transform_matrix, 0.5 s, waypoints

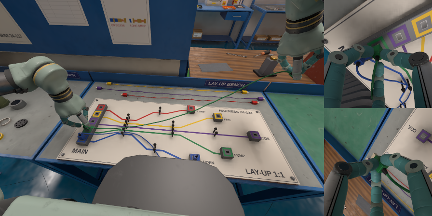R 489 -384 1122, 0 -56 -83, -1 83 -56, 8, tips 0 -7 144, 14 5 146, -14 4 146. L 363 371 903, -5 0 -100, 100 1 -5, 17, tips 0 13 143, 16 -7 145, -18 -8 146. Base. Camera 103 9 1341, 66 7 -75, 10 -99 0
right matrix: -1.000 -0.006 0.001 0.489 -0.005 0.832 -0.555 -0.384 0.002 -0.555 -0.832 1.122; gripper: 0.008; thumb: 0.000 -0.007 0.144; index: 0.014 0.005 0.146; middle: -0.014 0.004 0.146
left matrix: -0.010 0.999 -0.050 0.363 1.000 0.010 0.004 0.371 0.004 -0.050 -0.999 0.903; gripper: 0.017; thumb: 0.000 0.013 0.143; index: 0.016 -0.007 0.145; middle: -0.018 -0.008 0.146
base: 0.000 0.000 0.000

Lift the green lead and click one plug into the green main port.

right matrix: -1.000 -0.006 0.001 0.490 -0.006 0.832 -0.555 -0.384 0.003 -0.555 -0.832 1.121; gripper: 0.000; thumb: 0.000 0.001 0.139; index: -0.010 -0.004 0.132; middle: 0.009 -0.004 0.133
left matrix: -0.009 1.000 -0.005 0.362 1.000 0.009 -0.006 0.370 -0.005 -0.005 -1.000 0.904; gripper: 0.024; thumb: 0.000 0.020 0.146; index: 0.017 -0.010 0.146; middle: -0.017 -0.011 0.147
